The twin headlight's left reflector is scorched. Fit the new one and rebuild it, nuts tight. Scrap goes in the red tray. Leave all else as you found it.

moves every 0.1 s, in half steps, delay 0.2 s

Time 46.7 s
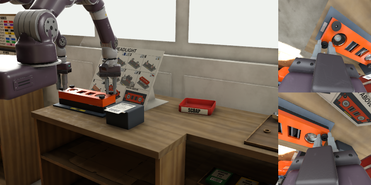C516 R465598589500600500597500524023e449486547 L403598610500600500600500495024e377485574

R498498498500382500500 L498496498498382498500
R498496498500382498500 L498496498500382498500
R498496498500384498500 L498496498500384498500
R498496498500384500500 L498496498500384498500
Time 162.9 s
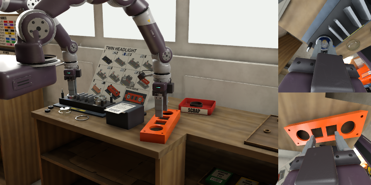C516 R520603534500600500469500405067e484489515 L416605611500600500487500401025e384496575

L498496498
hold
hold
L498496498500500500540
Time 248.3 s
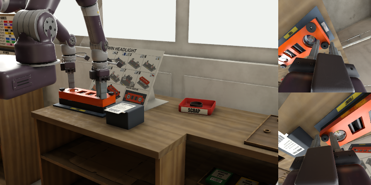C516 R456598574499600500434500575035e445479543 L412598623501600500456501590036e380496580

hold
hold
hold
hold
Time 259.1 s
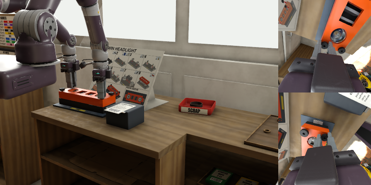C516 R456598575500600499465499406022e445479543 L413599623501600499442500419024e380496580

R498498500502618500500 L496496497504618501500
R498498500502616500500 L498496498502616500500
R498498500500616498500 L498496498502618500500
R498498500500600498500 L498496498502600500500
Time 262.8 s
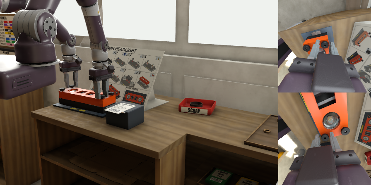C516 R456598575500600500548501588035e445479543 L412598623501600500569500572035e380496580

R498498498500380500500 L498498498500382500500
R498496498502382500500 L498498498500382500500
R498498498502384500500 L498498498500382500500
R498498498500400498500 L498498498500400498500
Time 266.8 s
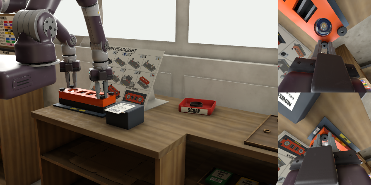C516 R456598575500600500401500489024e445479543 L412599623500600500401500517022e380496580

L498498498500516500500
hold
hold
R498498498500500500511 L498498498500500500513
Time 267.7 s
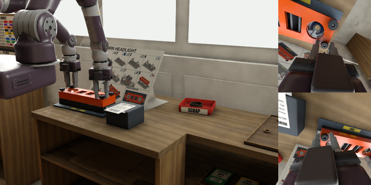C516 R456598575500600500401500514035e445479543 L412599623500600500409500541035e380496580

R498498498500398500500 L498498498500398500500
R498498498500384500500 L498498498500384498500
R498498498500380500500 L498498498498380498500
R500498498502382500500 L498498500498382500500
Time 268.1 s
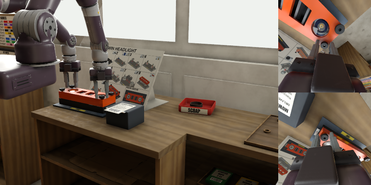C516 R456598575500600499408499461035e445479543 L412599623500600500401500487035e380496580

R500498498502380500500 L498498500498382500500
R498498498500382500500 L500498498498384500500
R498498500500382500500 L498498498498382500500
R498498500500382500500 L498498498500382500500
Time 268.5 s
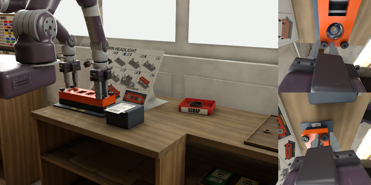C516 R456598575499600500473500404035e445479543 L412599623501600500448500415035e380496580

R498498498500382498500 L498498498498382500500
R498498498500382498500 L498498498498382500500
R498498498500380500500 L498498498498380500500
R498498498500384500500 L498498498498382500500
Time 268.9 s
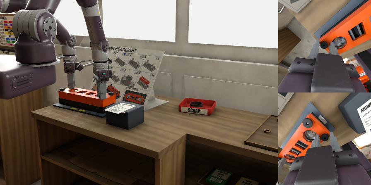C516 R456598575500600500559500419035e445479543 L412599623501600500535500406035e380496580

R500498498500382500500 L498498498498382500500
R498498500500382498500 L498498500500384500500
R498498500500380498500 L498498500500380500500
R498498498500380500500 L498498498498380498500
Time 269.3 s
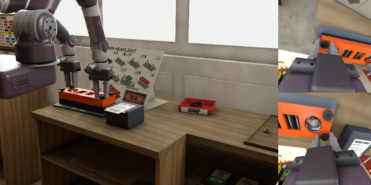C516 R456598575499600500600501495035e445479543 L412599623500600500595500468035e380496580

R500498498500382500500 L498498498498382498500
R498498498500382498500 L498498498500382500500
R498498498500382498500 L498498498500382500500
R498498500500382500500 L500498498498382498500
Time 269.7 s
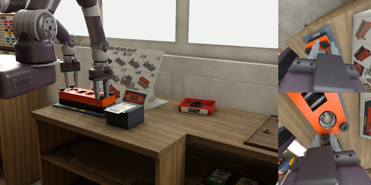C516 R456598575499600500566500575035e445479543 L412599623500600500584500554035e380496580

R498498500500380500500 L498498498498380498500
R498498498500380498500 L498498498500380500500
R500498498500382498500 L498498498500382500500
R500498498500384500500 L498498498498382500500
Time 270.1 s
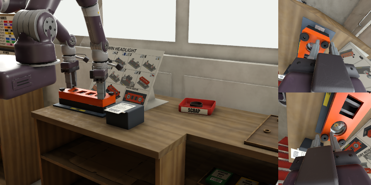C516 R456598575499600500482500598035e444479543 L412599623501600500510500600035e380496580

R498498498500402500500 L498498500498400500500
R498500500500444500500 L498498500500446500500
hold
R498498498 L498498498500498500500
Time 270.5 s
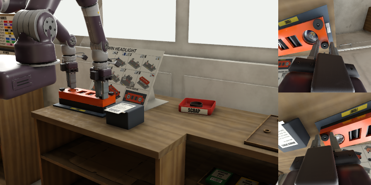C516 R456598575500600500422500562035e445479543 L412599623500600499441501581035e380496580

L498498498500500500500
hold
R498498498500500500465 L500498498500500500465
hold
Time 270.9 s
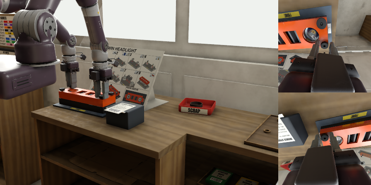C516 R456598575500600499417500556035e445479543 L412599623500600500435500576035e380496580

L498498498
hold
R498498500502518500500 L498498498500518500500
R498498500502562500500 L498498498502562500500
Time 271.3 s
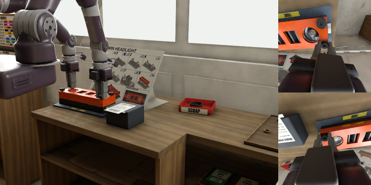C516 R456598574500600499417500556023e445479543 L412599623500600500435500576024e380496580

R500498500500598500500 L498498498502600500500
R500498500500612500500 L498498498502614500500
R500498498500614500500 L498498498502614500500
R500498498500612500500 L499498496502612500500
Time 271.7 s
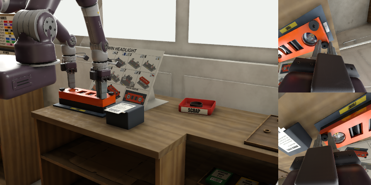C516 R456598575500600499456500590023e445479543 L412599623500600500483500598024e380496580

R500498498500614500500 L499498496502614500500
R500498498500614500500 L499498496502614500500
R500498498500614500500 L499498496502614500500
R500498498500614500500 L499498496502614500500
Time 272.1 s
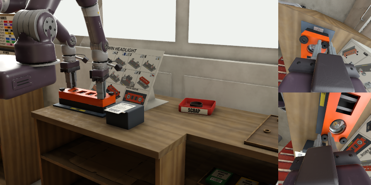C516 R456598575499600500539501592023e445479543 L412599623500600499563500578024e380496580

R498498498500614500500 L499498496502614500500
R499498496500614500500 L499498496502614498500
R499498496500612500500 L499498496502614498500
R499498496500612500500 L499498496502612500500
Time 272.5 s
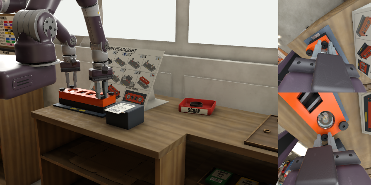C516 R456598575500600500595501530023e445479543 L412599623500600500600500503024e380496580

R499498496500614500500 L499498496502612500500
R499498496500614500500 L499498496502614500500
R496498497500614500500 L499496496502616500500
R496498497500614500500 L497496495502616502500
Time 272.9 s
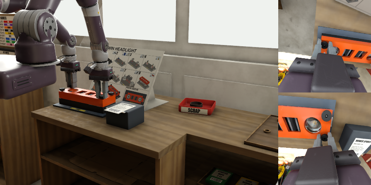C516 R456598575500600500591500458023e445479543 L412599623501600500576499434024e380496580

R498498498500612500500 L497496495502612502500
R498498498502612500500 L499496496502612500500
R498498498502612500500 L498496498502614500500
R498498498502614500500 L498496498504614501500
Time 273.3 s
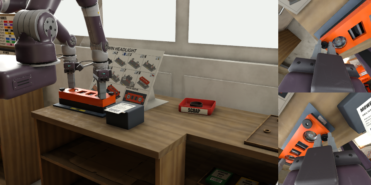C516 R456598575500600499517499401023e445479543 L413599623501600499488499401024e380496580

R498498498502606500500 L498496498504604501500
R498498498502578500500 L498496498502578498500
R498498498500560500500 L498496498502560498500
R498498498500552500500 L498496498502552498500
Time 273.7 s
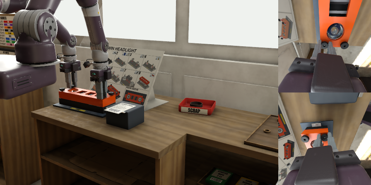C516 R456598575500600500441500419023e445479543 L412599623500600499421500439024e380497580

R498498498500550500500 L498496498502552500500
R498498500500550500500 L498496498502552500500
R498498500500552500500 L498496498500552500500
R498498500500554500500 L498496498500550500500
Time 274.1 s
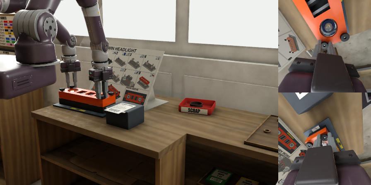C516 R456598575500600500415500447023e445480543 L412599623500600500403500474024e380496580

R498498500500546500500 L498496500500542498500
R498498500500526500500 L498496500502524498500
hold
hold
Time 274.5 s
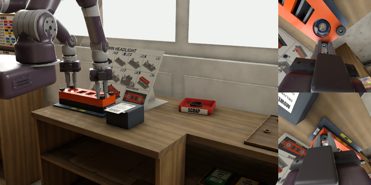C516 R456598575500600499403500477023e445480543 L412599623500600499400500507022e380496580

L498496500500502500500
hold
R498498500502504500538 L498496500500502500538
hold
L498498498
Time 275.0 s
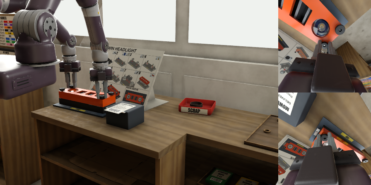C516 R456598575500600499402499479023e445480543 L412599623500600500400500508023e380496580

hold
R499492496 L498494498
R499474496 L498478498
R496452489 L494458491
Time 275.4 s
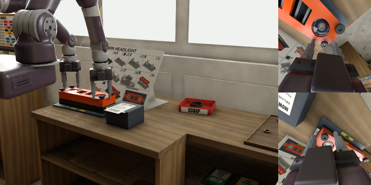C516 R456598575499600500402499480061e445479543 L412599623500600500400500509060e380496580

R489428474 L482440476
R482422456 L471432460
R478432445 L459436446
R479452447 L454450441
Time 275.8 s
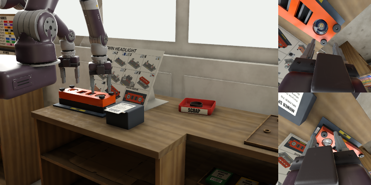C516 R455587571500600501402500480061e442467535 L410589620501600500400501509060e377484576

R485470461 L456462443
R490484476 L464474453
L476484467
R498498498 L485492481
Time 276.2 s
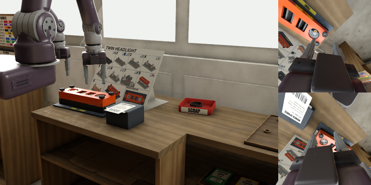C516 R451578562500600501402500480061e439460529 L402579610501600501400501509060e372472570

R498498498 L492496490
hold
hold
hold
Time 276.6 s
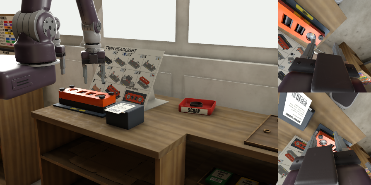C516 R451577561499600500402499480061e439460528 L399577605500600500400500509060e370468567

hold
hold
hold
hold
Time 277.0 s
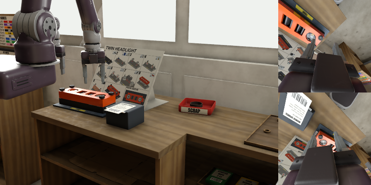C516 R451577561499600500402499480061e439460528 L399577605500600500400500509060e370468567

hold
hold
hold
hold
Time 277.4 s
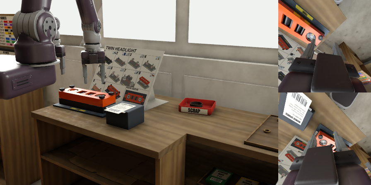C516 R451577561499600500402499480061e439460528 L399577605500600500400500509060e370468567

done
